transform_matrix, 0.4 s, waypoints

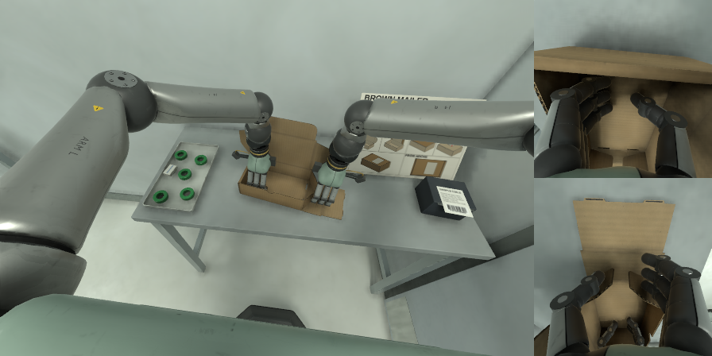R 549 -128 44, 3 10 -99, -100 10 -2, 53, tips 0 -36 145, 23 35 147, 0 35 147, -23 35 147. L 591 83 19, -2 -2 -100, 98 -19 -1, 28, tips 0 20 143, 23 -25 145, 0 -26 145, -23 -22 146. Base. Camera 126 7 620, 62 7 -78, 12 -99 0
right matrix: -0.093 -0.995 0.030 0.549 -0.991 0.096 0.098 -0.128 -0.101 -0.021 -0.995 0.044; gripper: 0.053; thumb: 0.000 -0.036 0.145; index: 0.023 0.035 0.147; middle: 0.000 0.035 0.147; ring: -0.023 0.035 0.147
left matrix: 0.192 0.981 -0.017 0.591 0.981 -0.193 -0.025 0.083 -0.027 -0.012 -1.000 0.019; gripper: 0.028; thumb: 0.000 0.020 0.143; index: 0.023 -0.025 0.145; middle: 0.000 -0.026 0.145; ring: -0.023 -0.022 0.146
base: 0.000 0.000 0.000

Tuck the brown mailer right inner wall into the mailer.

right matrix: -0.040 -0.999 0.024 0.560 -0.994 0.042 0.097 -0.089 -0.097 -0.020 -0.995 0.041; gripper: 0.054; thumb: 0.000 -0.037 0.145
left matrix: 0.197 0.980 -0.011 0.591 0.980 -0.197 -0.038 0.083 -0.040 -0.004 -0.999 0.007; gripper: 0.034; thumb: 0.000 0.026 0.145; index: 0.023 -0.024 0.146; middle: 0.000 -0.026 0.146; ring: -0.023 -0.025 0.147
